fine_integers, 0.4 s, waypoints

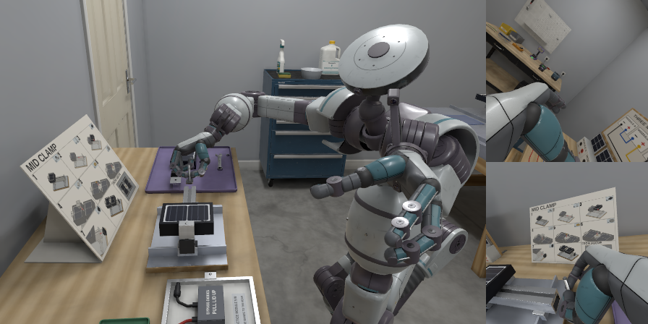R 687 -178 100, 22 65 -72, 95 -32 0, 0, tips 24 45 133, 27 68 136, 9 55 79. L 637 525 364, 97 7 -24, 7 -100 -1, 119, tips 21 14 152, 30 -130 154, 6 -130 154. Base. Camera 942 859 612, -36 -85 -39, -93 38 3
68670,-17848,10046,-20889,-15003,-8390,0,2433,4479,13304,2735,6806,13557,853,5475,7886,63735,52526,36386,-24322,-709,-19025,11900,2146,1356,15193,2993,-12960,15360,581,-13011,15448,0,0,0

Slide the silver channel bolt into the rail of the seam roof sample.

68952,-16985,10020,-21068,-14825,-8438,0,2493,4784,13118,2779,6490,13373,854,5483,7886,63706,52503,36430,-24321,-698,-19038,11900,2133,1348,15195,2994,-12955,15362,577,-13005,15449,7,-12,-2
